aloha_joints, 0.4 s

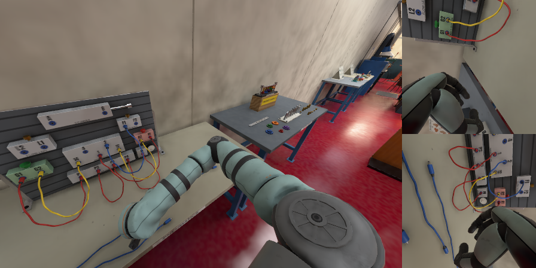R joints 73 35 -86 121 100 -156 148, 399 -125 134, 3 -57 -82, 100 5 0, 12, tips 14 22 91, 14 57 92, 5 36 62. L joints 23 38 -18 123 49 -137 68, 444 341 160, -5 57 -82, -100 -8 0, 13, tips 14 -22 90, 14 -57 92, 5 -37 62. Torso joints 291. Base. Head -38 31. Camera 101 -49 639, 64 -53 -56, -61 -79 5
[0.402, 0.668, -0.318, 2.153, 0.859, -2.392, 1.189, 0.16, 0.014, -0.022, 0.090, 0.014, -0.057, 0.092, 0.005, -0.037, 0.062, 1.280, 0.619, -1.498, 2.114, 1.739, -2.725, 2.591, 0.15, 0.014, 0.022, 0.091, 0.014, 0.057, 0.092, 0.005, 0.036, 0.062, 0.291, 0.000, 0.000, 0.000, -0.656, 0.541]

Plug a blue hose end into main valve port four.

[0.411, 0.659, -0.323, 2.146, 0.857, -2.402, 1.191, 0.16, 0.014, -0.022, 0.090, 0.015, -0.057, 0.091, 0.005, -0.037, 0.062, 1.262, 0.629, -1.483, 2.115, 1.719, -2.720, 2.569, 0.15, 0.014, 0.022, 0.091, 0.014, 0.057, 0.092, 0.005, 0.036, 0.062, 0.291, -0.021, 0.026, 0.001, -0.656, 0.541]
